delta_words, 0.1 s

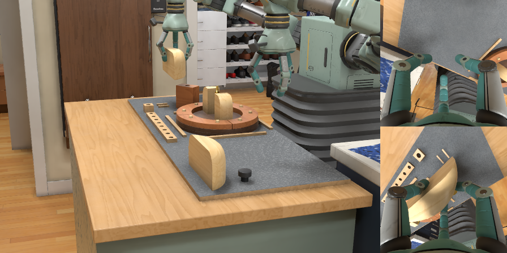R -52 283 1852, -1 100 0, 85 1 53, 54, tips 0 -41 147, 27 16 145, -28 18 146. L 210 279 1306, 0 100 1, -96 0 26, 54, tips 0 35 147, 30 -17 146, -30 -17 147. Base. Camera 479, 0 28 96, 100 0 0

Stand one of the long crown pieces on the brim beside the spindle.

R right 55 up 21 near 46 ccw 1 tipright 1 close 15t500521494i494486497m507485496 L right 0t500499500i500500500m500501500 B500500500
